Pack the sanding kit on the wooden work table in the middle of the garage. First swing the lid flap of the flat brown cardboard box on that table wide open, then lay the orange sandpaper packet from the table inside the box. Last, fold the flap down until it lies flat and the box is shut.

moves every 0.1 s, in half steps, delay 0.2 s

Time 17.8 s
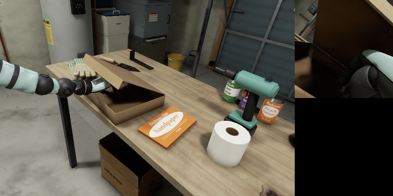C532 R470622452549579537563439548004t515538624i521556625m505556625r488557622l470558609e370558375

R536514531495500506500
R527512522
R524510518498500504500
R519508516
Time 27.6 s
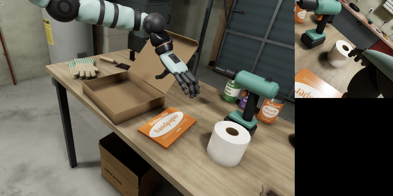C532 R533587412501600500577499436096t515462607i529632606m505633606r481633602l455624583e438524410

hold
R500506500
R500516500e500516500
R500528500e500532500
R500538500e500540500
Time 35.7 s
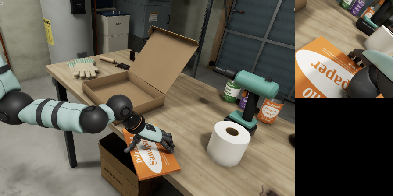C532 R512634378499600500594501534096t514466609i528628610m505628611r482627607l458614595e411591368

Rl498507492
hold
Ri500499500
R498488499
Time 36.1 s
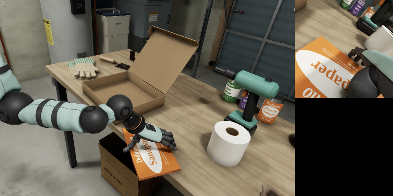C532 R512634378499600500594501534096t515463607i529633604m505634605r481633602l455624582e411591368

R496474498i500498501m500499501r500498501l500499501
R491466496503500495500t500504503i499495505m500495505r501495505l501497505
R483468494503500488500t500507506i499492507m500492507r501492507l501494508
R473476491507502481500t500510509i499490509m500490509r501490509l502492509
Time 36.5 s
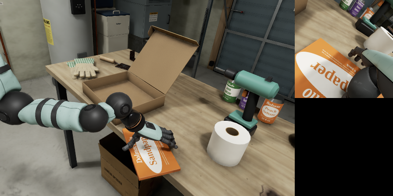C532 R511631378499600500594501534096t515463607i529632604m505633605r481633602l455625582e412591368

R467482491510502474500t500511508i499490509m500489509r501489508l502491509
R460486485512500470500t500510505i499490508m500489508r501489508l502491508
R460488485513500469500t500510504i499489507m500489507r501489507l502491508
R464492487511502468500i499489506m500489506r501489507l502490507
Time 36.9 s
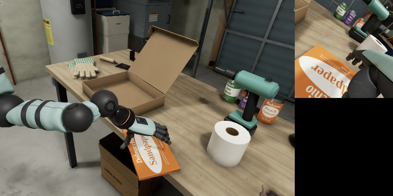C532 R505625377516598506593483533096t515475616i527619616m505620617r483619613l457614594e397596369

R467498491512502466500i499489506m500489505r501489505l502490507
R469504490512500466500t500502501i499490504m500489503r501489502l502491505
R472510489511500468500t500503502i499489502m500490501r501490500l502492504
R476514491512500466500t500506503i499491501m500490500r501490500l501494503
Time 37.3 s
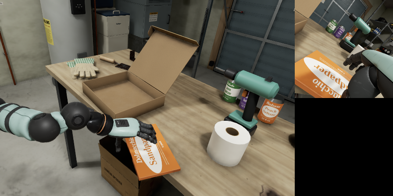C532 R499623374541590514585457530096t515484620i526606624m505606625r484605622l460602603e381599374

R477516493514500467500t500509503i499492500m500490500r501490500
R478518491513500469500t500510502i499492500m500489500r501490500
R478520491511500468500t500510501i499490500m500489500r501490500l500498501
R479522492512502466500t500510500i499490500m500489500r501490500l501495502
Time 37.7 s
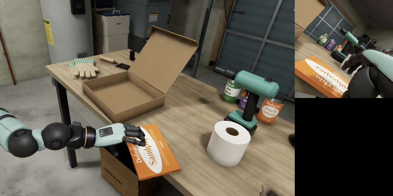C532 R494625373559578521573437525090t515489623i525594626m505594625r485593622l462596606e373599378

R480524495512500466500t500510500i499489500m500489500r501494500l502493503
R483524494511500468500t500510500i500496500m500495500r500495500l502491502
R486520493509500471500t500511500i500496500m500496500r500496500l502490501
R488516497509500478500t500511500i500497500l502491500
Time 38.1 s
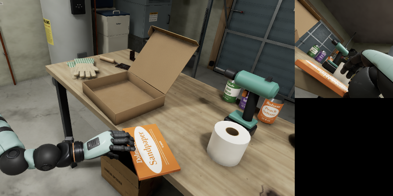C532 R490629371579555527552417518060t515504624i523580626m505578625r486581622l463589609e373599378

R493510497505500485500t500502500r500498500l501494499
R496506498503500493500t500499500l499503499
Rt500501500l499503499
Ri500498500l500499500
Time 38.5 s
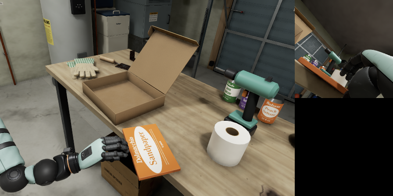C532 R488632370586542529539409513047t515514625i523577626m505576625r487577622l466578610e378599374

Rt500510499i500495499m500498499l501496500
Rt500502500i500499500m500499500r500499500l500498500
R510500503t500503500i500497500m500496500r500495500l501496500
R519500507t500504500i500497500m500496500l501496500
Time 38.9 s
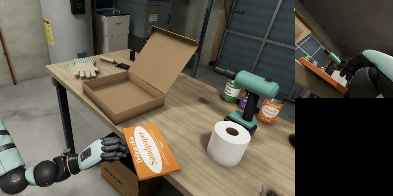C532 R488632370587541529539409513043t515516624i523574625m505575625r487577622l465578610e378599374

R529498509m500496500r500496500l501495500
R532500511t499500500i500499500m500501500r500498500
R537500511498498499500t500506499i500496499m500499500
R538500509t500501500i500499500m500498500r500498500l500498500
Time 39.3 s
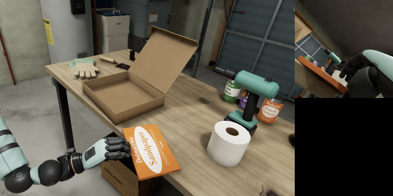C532 R492632372586541529539409513034t515522624i523571625m505571625r487572622l467573609e381599372

R531500509t500504500i500496500m500496500r500495500l501495500
R524500509t500503500m500496500
R513500504i500496500m500496500r500495500l501495500
Rt500503500i500496500m500496500r500495500l501495500
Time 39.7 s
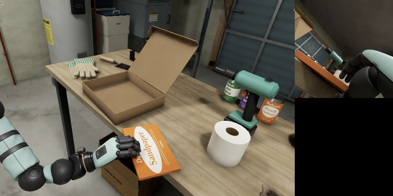C532 R499632374586541530538409514030t515524624i522568625m505569625r487569622l467570609e385598370

R500500500t500503500i500496500m500496500r500495500l501495500
Rt500503500i500496500m500496500r500495500l501495500
Rt500503500i500496500m500496500r500495500l501495500
Rt500503500i500496500m500496500r500495500l501495500
